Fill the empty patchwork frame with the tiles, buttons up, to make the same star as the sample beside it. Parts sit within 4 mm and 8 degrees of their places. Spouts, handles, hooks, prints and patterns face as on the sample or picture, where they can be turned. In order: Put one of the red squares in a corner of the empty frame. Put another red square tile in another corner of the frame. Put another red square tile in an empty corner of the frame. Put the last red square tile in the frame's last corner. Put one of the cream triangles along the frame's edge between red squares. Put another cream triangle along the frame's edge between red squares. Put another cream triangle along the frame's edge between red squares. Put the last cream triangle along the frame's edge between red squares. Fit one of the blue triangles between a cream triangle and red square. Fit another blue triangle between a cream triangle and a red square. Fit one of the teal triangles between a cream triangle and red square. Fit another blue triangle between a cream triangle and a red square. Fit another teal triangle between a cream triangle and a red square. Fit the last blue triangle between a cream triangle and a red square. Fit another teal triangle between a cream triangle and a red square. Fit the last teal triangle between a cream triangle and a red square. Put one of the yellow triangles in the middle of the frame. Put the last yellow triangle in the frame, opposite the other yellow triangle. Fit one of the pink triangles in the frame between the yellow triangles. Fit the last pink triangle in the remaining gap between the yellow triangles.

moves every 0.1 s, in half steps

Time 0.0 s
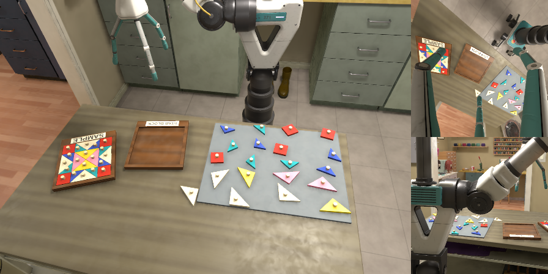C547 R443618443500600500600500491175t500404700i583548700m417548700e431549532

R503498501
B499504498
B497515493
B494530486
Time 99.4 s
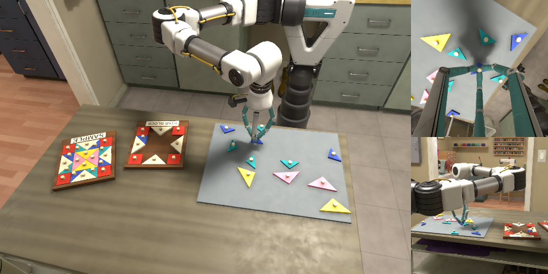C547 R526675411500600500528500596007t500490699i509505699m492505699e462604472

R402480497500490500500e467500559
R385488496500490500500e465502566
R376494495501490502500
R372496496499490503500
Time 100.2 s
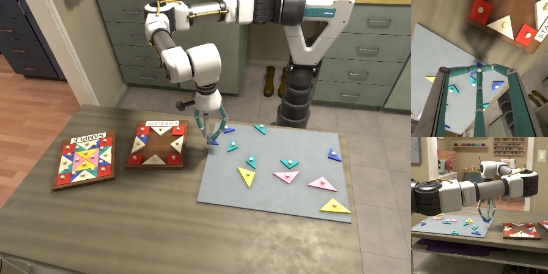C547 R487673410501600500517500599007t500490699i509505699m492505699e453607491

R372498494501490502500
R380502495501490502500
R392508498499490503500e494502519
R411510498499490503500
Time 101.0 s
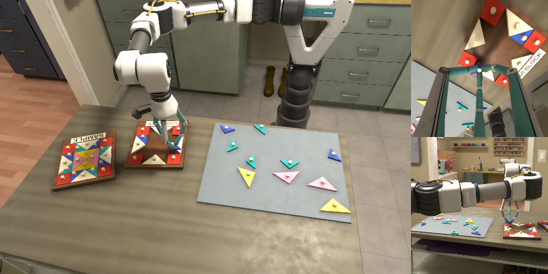C547 R457675408500600500506500600007t500490699i509505699m492505699e451608497

hold
R501498502499500503500i491493496
hold
hold
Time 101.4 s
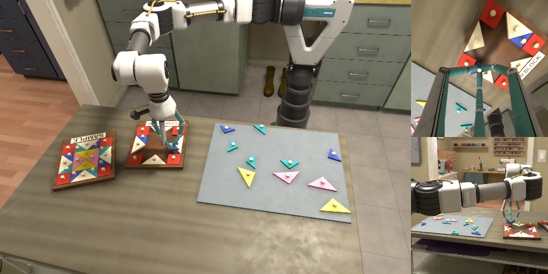C547 R457676408500600500506500600007t500490699i509505699m492505699e451608497

R503496501500500500500
R503502501
R503510501
R503518501500498500500
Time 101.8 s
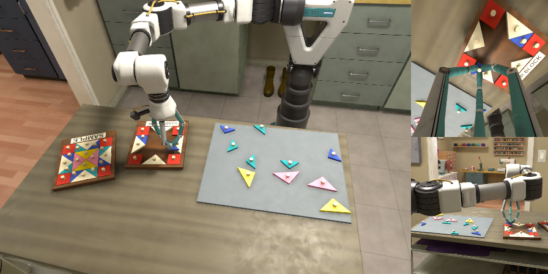C547 R457676408500600500506500600007t500490699i509505699m492505699e451608497

R501522502
R503520503
R505516503
R506510500
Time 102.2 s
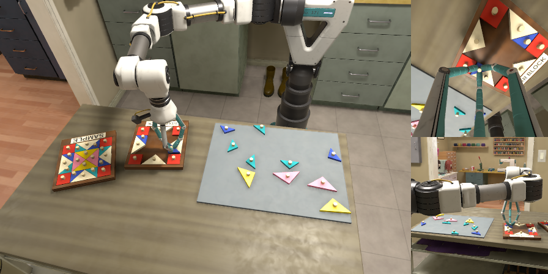C547 R457680408500600500505500600007t500490699i509505699m492505699e450610497

R506508500
R506504500
hold
hold
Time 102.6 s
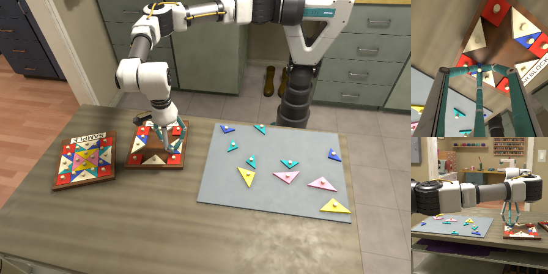C547 R457681408500600500505500600007t500490699i509505699m492505699e450610497

hold
Rt500504498i495497498m504497498
Rt500501500i500500501m500500501
Rt500499500i501500500m499500500
Rt500498500i501501500m499501500
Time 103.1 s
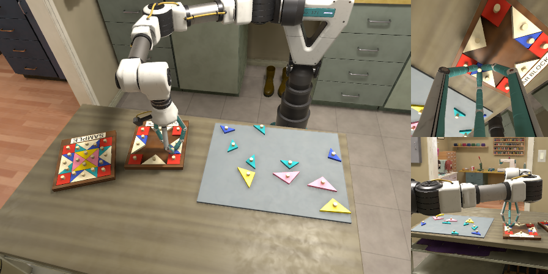C547 R457681408500600500505500600009t500489699i510506700m491505700e450610497

Rt500498500i502501499m498501499
Rt500498500i502501500m498501500
Rt500498500i502501500m497502500
Rt500498500i502501500
R503490501t500494500i505503500m495503500
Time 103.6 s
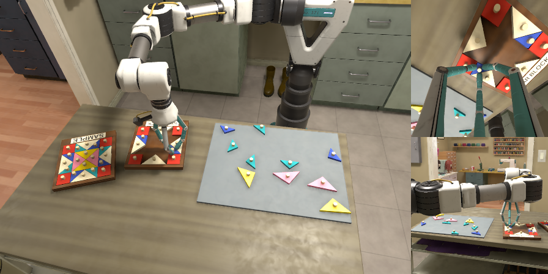C547 R457681408500600500505500600016t500485699i513507699m488507699e450610497

R503480501t500489500i509505500m491505500
R507468502500496500500
R511460501500490500500m495503500
R527460498500482500500
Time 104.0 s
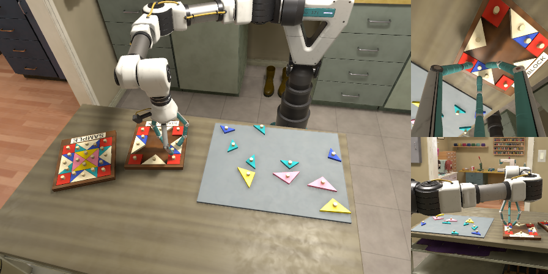C547 R458678408500600500503500600037t500475699i521512699m479512699e451609497

R550462492500472500500
R578470487500464500500
R606478482500460500500
R628486479500458500500e517488455
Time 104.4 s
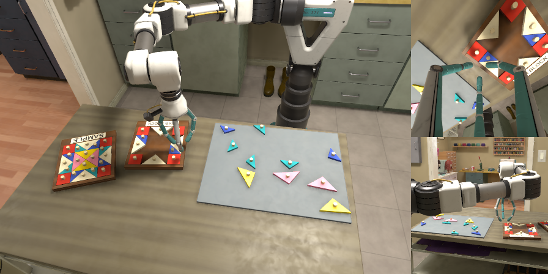C547 R468673406500600500485500599037t500474699i521512699m478513699e452608493

R642492476500458500500
R647494475500458500500
R651494473500458500500
R651496473500458500500
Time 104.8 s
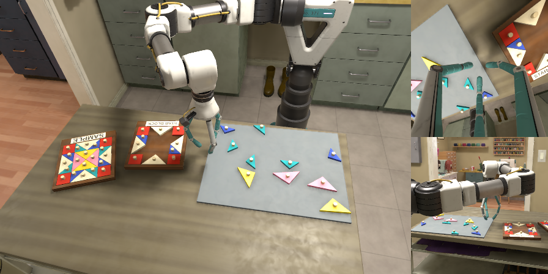C547 R490672401500600500463500593038t500474699i521512699m478513699e456606483

R654498475500458500500
R652498475499458498500e549494419
R652498475499458498500e558492414
R652498475499458498500e561492417
